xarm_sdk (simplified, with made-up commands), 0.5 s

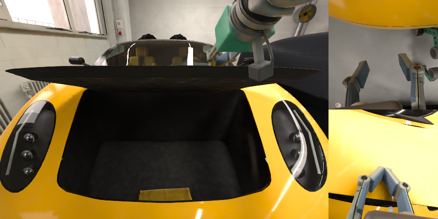R 486 -126 1007, 81 3 -59, 3 -100 0, 0. L 306 518 675, 0 0 -100, 3 -100 0, 56. Base. Head 0 26. Camera 133 3 1050, 90 0 -44, 0 -100 0
right.set_servo_cartesian([485.6, -125.8, 1007.4, -179.6, -53.9, 1.5])
right.set_gripper_position(0)
left.set_servo_cartesian([305.8, 517.6, 674.8, 179.9, 0.0, 1.7])
left.set_gripper_position(408)
base.move(0.0, 0.0, 0.0)
head.move(0.1, 26.0)

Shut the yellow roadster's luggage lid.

right.set_servo_cartesian([453.1, -128.2, 878.8, -180.1, -46.3, 2.1])
left.set_servo_cartesian([305.8, 517.2, 675.0, 179.9, 0.0, 1.7])
base.move(-0.1, -0.1, 0.0)
